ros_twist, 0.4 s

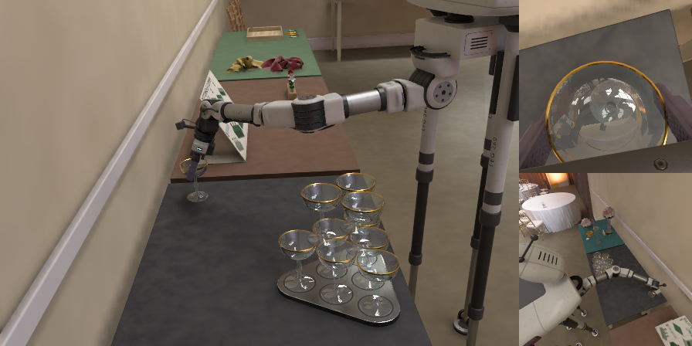R 876 -377 102, 36 -13 -92, -36 -93 0, 92. Base. Camera 1163 1199 826, -28 -86 -43, -94 34 -6

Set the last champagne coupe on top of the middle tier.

twist: {linear: {x: -0.009, y: 0.029, z: 0.085}, angular: {x: 0.00, y: 0.00, z: 0.08}}
gripper: {position: 0.086}
cmd_vel: {linear: {x: 0.000, y: 0.000}, angular: {z: 0.000}}
